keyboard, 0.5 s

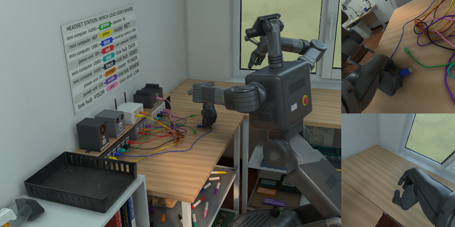R 404 641 2174, -40 91 8, 20 0 98, 6, tips 18 32 107, 18 63 107, 7 44 74, -10 40 66, -21 39 59. L 133 912 1990, -17 99 -2, -12 0 99, 0, tips 17 -38 106, 19 -52 107, 6 -43 66, -10 -40 59, -21 -40 53. Base. Camera 907, -2 38 92, 100 6 0

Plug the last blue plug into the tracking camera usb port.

R> x1 L> r17 thumb -1 5 3 index -1 -4 3 middle 0 -1 3 ring 0 -1 2 little 0 0 2
